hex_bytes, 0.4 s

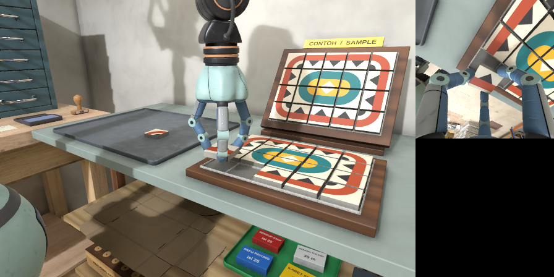R 23 168 453, 0 100 1, 87 0 -50, 48, tips 0 -28 145, 30 17 146, -30 16 146. Base. Camera 229, 0 31 95, 100 1 0

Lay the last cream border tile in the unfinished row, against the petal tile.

7BE9BF8648147F292FC3980080080080080080080A811802800800800
